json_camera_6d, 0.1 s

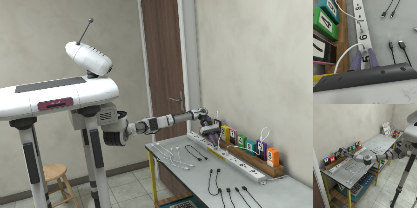R 365 240 1922, 33 80 -50, -93 18 -33, 22. Base. Camera 822, -10 -96 -26
{"arm": {"position": [0.365, 0.240, 1.922], "rotation": [0.175, -0.574, -0.800, -0.926, 0.180, -0.332], "gripper": 0.022}, "base": [0.000, 0.000, 0.000]}

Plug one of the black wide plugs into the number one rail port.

{"arm": {"position": [0.346, 0.204, 1.942], "rotation": [0.254, -0.551, -0.795, -0.887, 0.195, -0.418], "gripper": 0.031}, "base": [0.000, 0.000, 0.000]}
